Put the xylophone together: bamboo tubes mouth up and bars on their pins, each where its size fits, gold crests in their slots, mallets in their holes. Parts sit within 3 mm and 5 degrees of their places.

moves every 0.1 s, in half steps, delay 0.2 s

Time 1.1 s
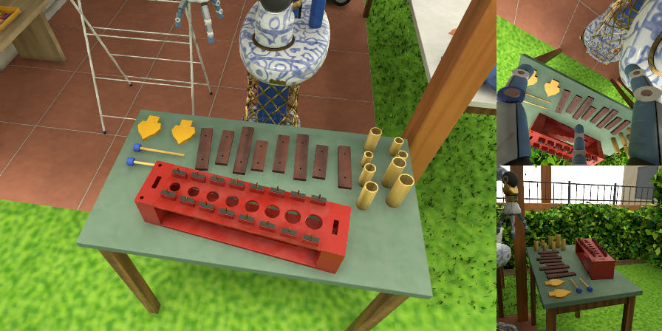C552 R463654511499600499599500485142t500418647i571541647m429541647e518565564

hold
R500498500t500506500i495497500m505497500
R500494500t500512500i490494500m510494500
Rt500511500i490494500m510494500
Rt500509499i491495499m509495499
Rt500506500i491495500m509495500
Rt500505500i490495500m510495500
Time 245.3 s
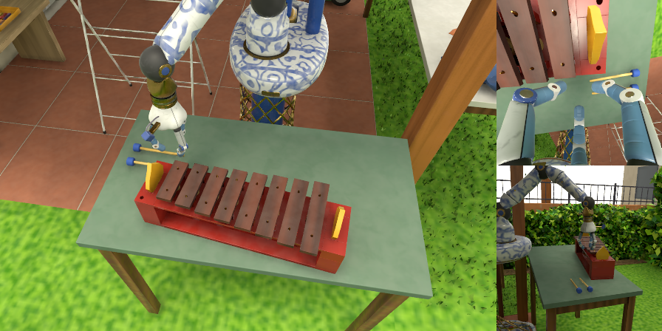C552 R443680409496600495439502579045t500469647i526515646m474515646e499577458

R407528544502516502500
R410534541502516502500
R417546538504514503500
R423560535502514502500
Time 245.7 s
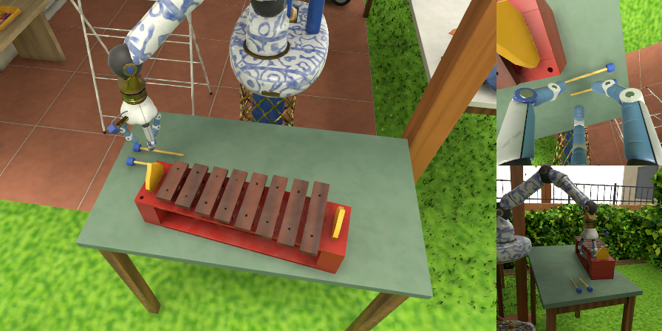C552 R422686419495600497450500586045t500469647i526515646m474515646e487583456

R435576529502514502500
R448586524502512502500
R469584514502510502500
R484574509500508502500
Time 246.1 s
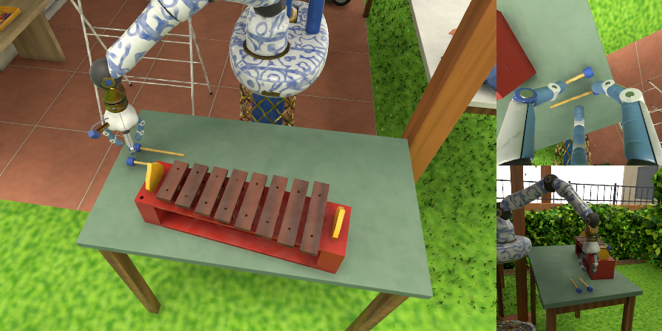C552 R408702425494600500458498591045t500469647i526515646m474515646e475596454

R493552503
R498532502500502502500
R500516500
hold
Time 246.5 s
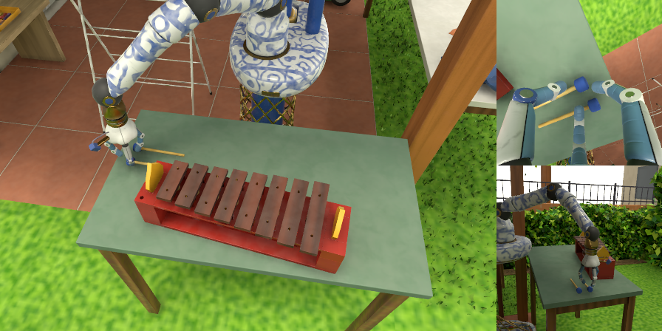C552 R405714427494600501462497593045t500469647i526515646m474515646e471605452

hold
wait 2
R500506500t500505500i496498500m504498500
R500514502
R498522502t500501500i499499500m501499500
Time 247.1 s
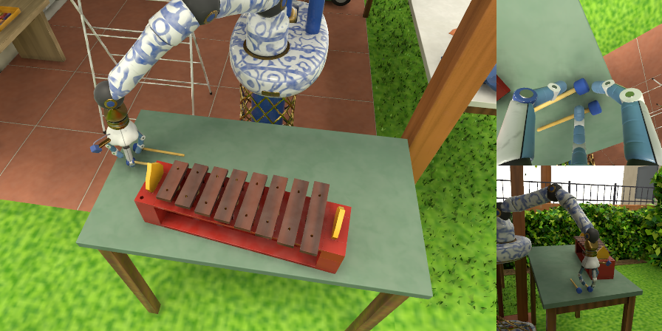C552 R405715427493600501462497593045t500469647i526515646m474515646e471605452

R498528502t500505498i495496498m506497498
R500526502t500501500i499499500m501499500
R500518500t500503499i497498499m503498499
R500508500t500505499i494497498m505497498
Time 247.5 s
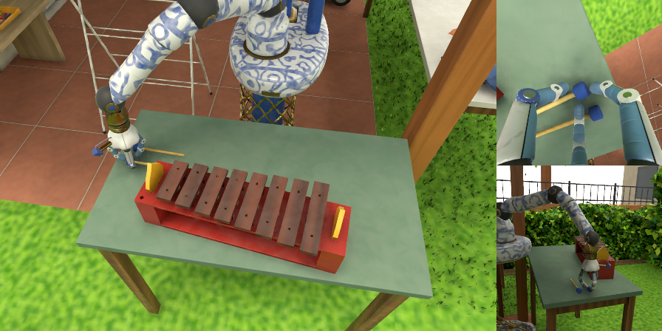C552 R405720427493600501462497593034t500475646i522512646m478513646e469609451

Rt500499501i501501501m499501501
Rt500498501
hold
Rt500503500i499499500m501499500
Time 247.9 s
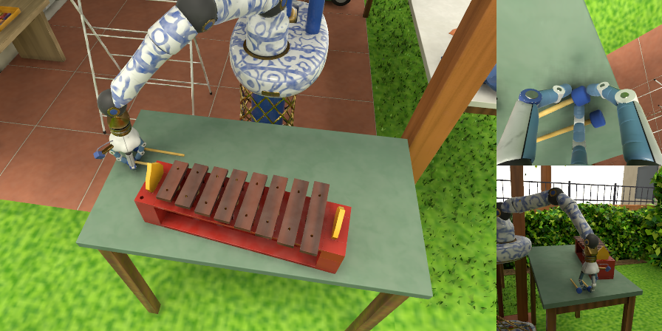C552 R405722427493600501462497593030t500477646i520511645m480511645e469610451

Rt500505500i496498500m504498500
Rt500505500
Rt500505500i496498500m504498500
Rt500505500i496498500m504497500
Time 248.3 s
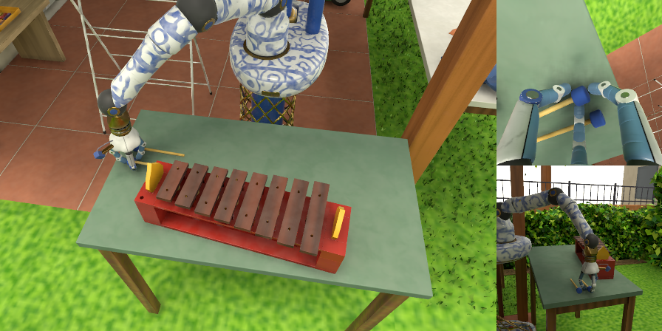C552 R405722427493600501462497593029t500479647i520511646m480511646e469610451

Rt500501500i499499500m501499500
Rt500503498i495497497m505497497
Rt500507496i491494495m509495495
Rt500509495i489493494m511494494
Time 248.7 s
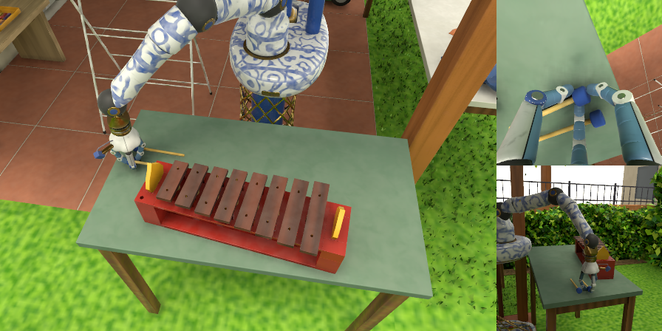C552 R405722427493600501462497593025t500481647i518511647m482511647e469610451

Rt500508496i490494495
hold
hold
R500488500
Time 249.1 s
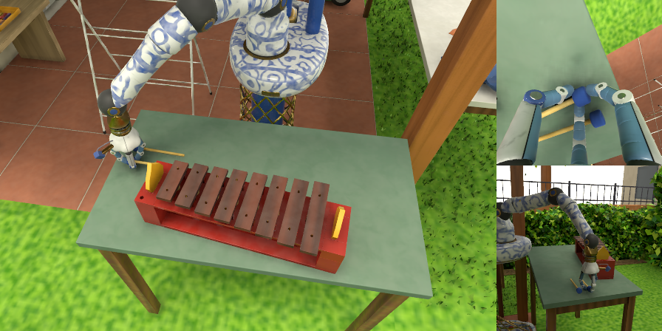C552 R405722427493600501462497593022t500482646i517510646m483510646e469610451

R500472500500500502500
R500450498494494507500
R503428496489486512500
R507408493485480515500
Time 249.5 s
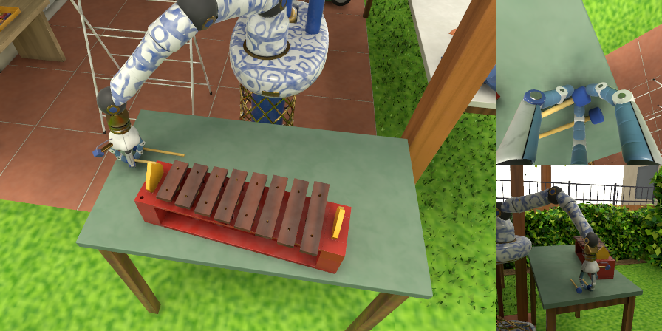C552 R405718427492600500462497592022t500482646i517510646m483510646e471604452

R509398488481476521500
R512396482479474524500
R515396477478472526500
R516398471477470530500
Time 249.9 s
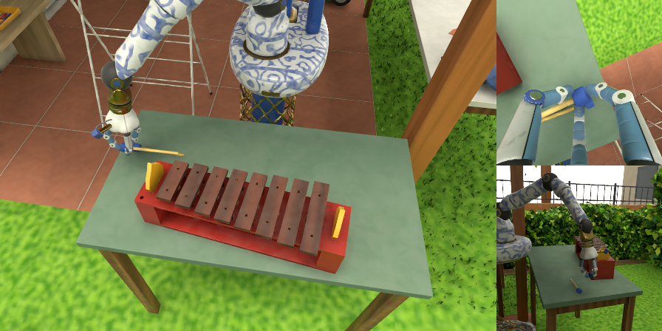C552 R406697424479597484447502585022t500482646i517510646m483510646e478583462

R519402465477470532500
R522408462477470534500
R523414458477472534500
R523416456476474536500
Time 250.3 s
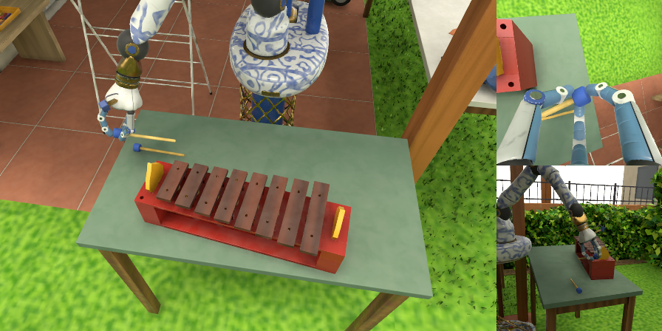C552 R410675417463585462429501571022t500482646i517510646m483510646e483567479

R524418452478474538500
R523416448478474538500e467494569
R527414440475474540500e476498546
R530418435473478541500
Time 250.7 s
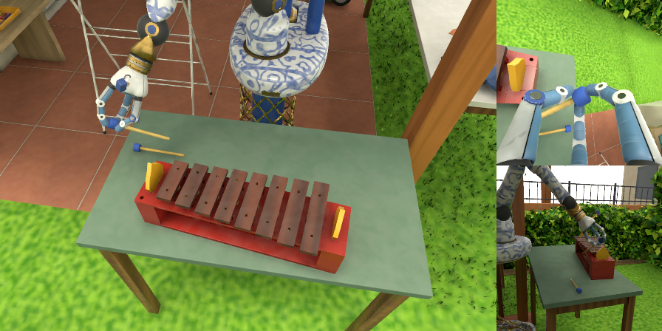C552 R415656407451565442418488556022t500482646i517510646m483510646e477562497

R532424433473480541500
R534438425475482540500
R537458420478484538500
R531506427480488537500
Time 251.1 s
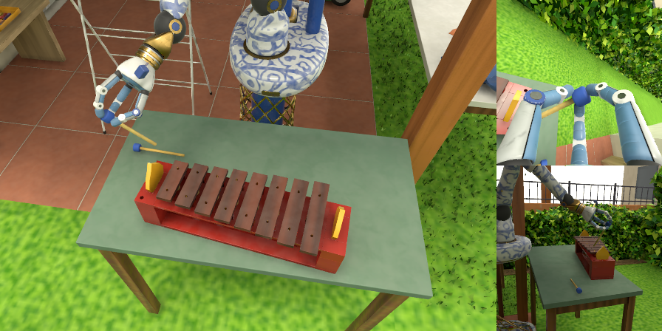C552 R421637392446536424416471546022t500482646i517510646m483510646e474563498

R524562444481490535500
R516588464482492529500t500507497i489495495m509494496
R508590483485494523500
R505574495490496516500
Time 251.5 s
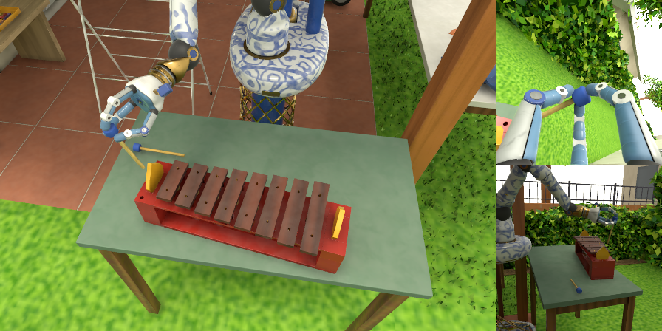C552 R428641378446510416423455544022t500482646i517510646m483510646e462578484

R502550498494498507500
R502526500497498504500
hold
hold
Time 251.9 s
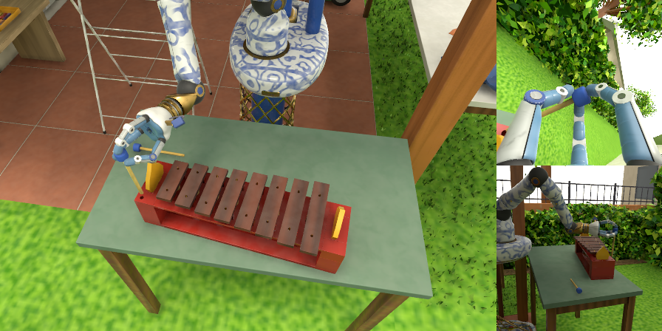C552 R429654377448499415426450545022t500482646i517510646m483510646e456589478

hold
Ri490494495m510495495
hold
hold
R502500500500500502500
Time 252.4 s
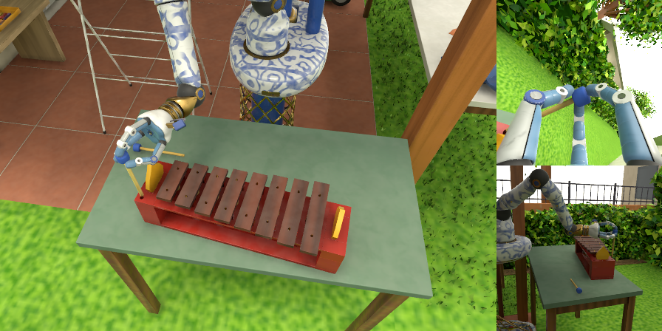C552 R429655377448499415426449545022t500482646i517510646m483510646e455589478

R504502503499500506500
R502508502
R500516500
R500516500
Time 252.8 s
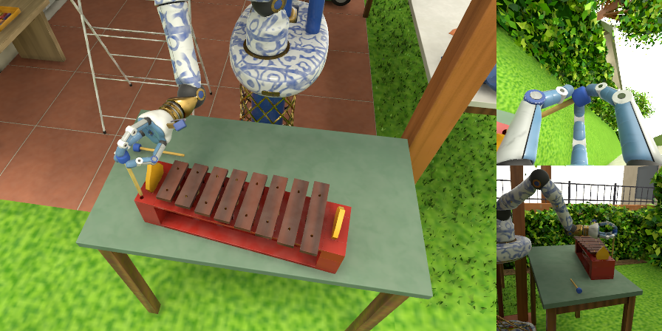C552 R429655377448497415428448545022t500482646i517510646m483510646e455590477

R500512500
R500508500
R500508500
hold
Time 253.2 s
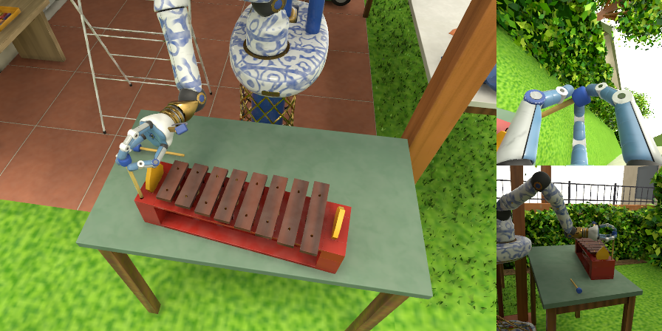C552 R429658377448497415428448545022t500482646i517510646m483510646e454593476

hold
hold
hold
hold
R500514500
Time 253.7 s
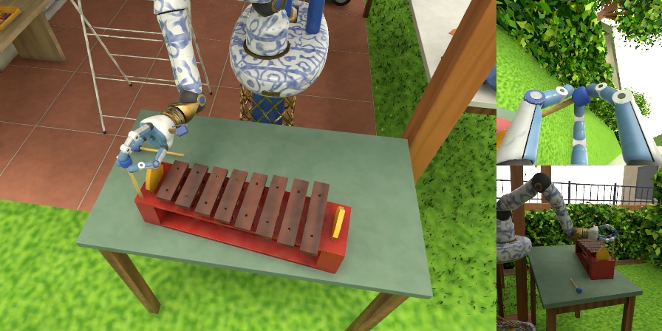C552 R429659377448497415428448545022t500482646i517510646m483510646e454593475

R500528500i489494495m510496496
R500534500e485534493
R502534502
R500526502
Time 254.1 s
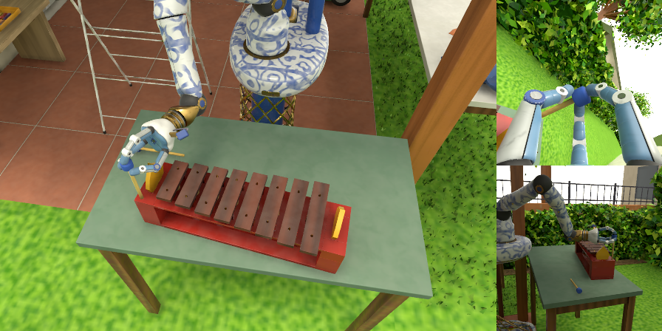C552 R429664377448497415428448545022t500482646i517510646m483510646e452598474

R500516500
hold
R500502500500500500500
R500502500
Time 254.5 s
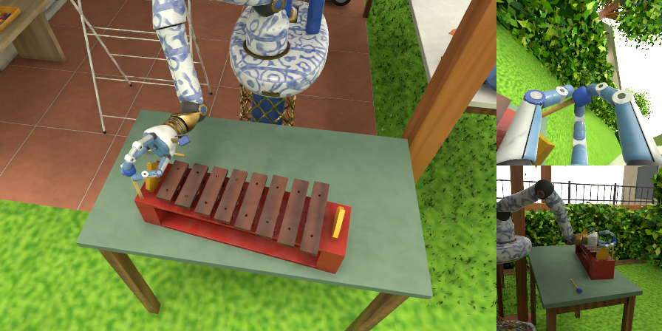C552 R429668377448497415428448546022t500482646i517510646m483510646e451601473

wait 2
Rt500497499i499500500m498501499
Ri499500500
Rt500497499i499500500m498501499
Rt500496499m498502499
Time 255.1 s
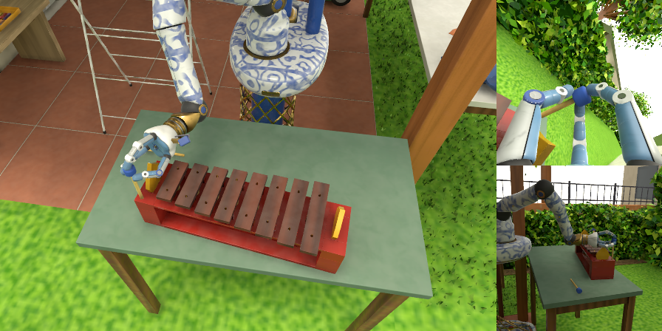C552 R429668377448497415428448546026t500480645i519511647m482511645e451601473

Rt500495500i498499499m497502500
Rt500494501m496502500
Rt500493501m496502501
Rm496502501
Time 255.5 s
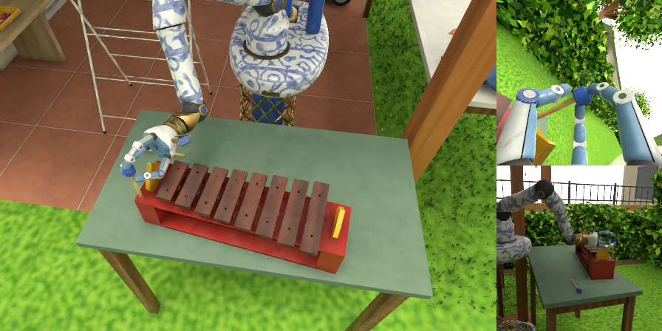C552 R429668377448497415428448546032t500475645i519512647m479513645e451601473

Rm496503501
Rm496502500
Rm496502500
hold
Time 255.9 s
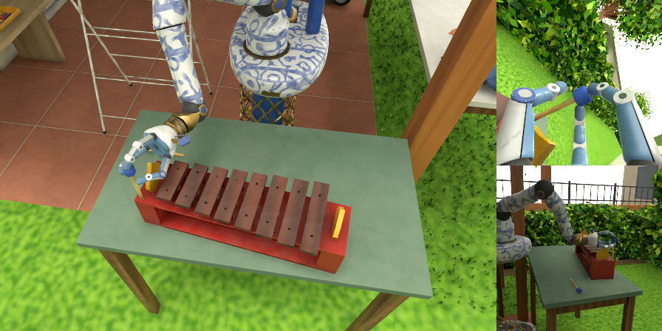C552 R429668377448497415428448546039t500470645i519512647m475516646e451601473

Rt500500501i508504499m500499501
Ri510505499
R502500502i510505500
R506500509i504502500
R510498519i500500501
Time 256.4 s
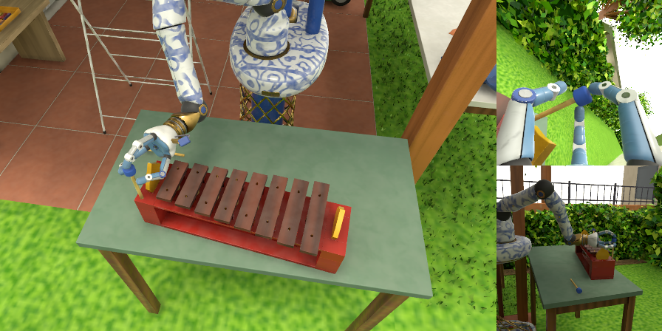C552 R429668377448497415428448546045t500470646i526515646m473516646e451601473

R516492530505500503500i498499500
R521482539512502509500
R513468544527502520500
R503460546541502527500
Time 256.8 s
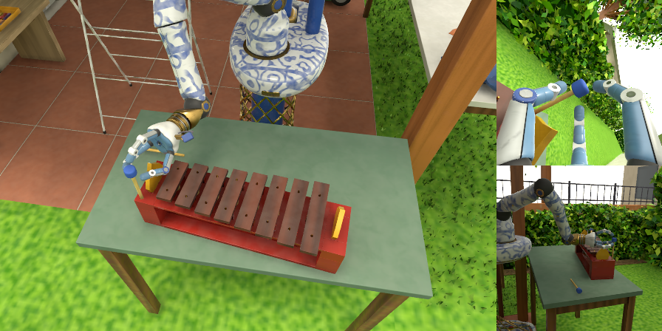C552 R432667382448499415429445544046t500470646i527516647m474515646e452596475

R494470550549500531500
R485490552553498531500
R480508549553496531500
R480516545553494531500
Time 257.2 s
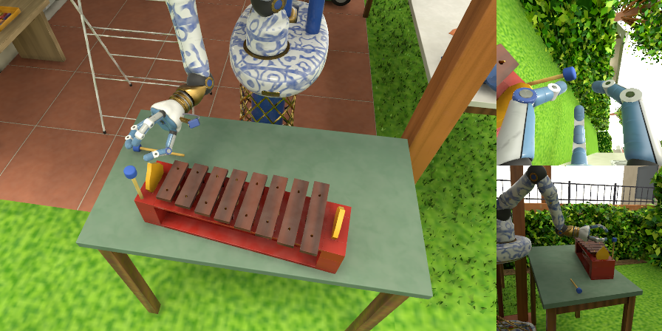C552 R432661393447514417443421523045t500470646i527516646m474515646e464578482

R481520543553492529500
R482522539554488527500
R480524537552486525500
R481524535552484525500
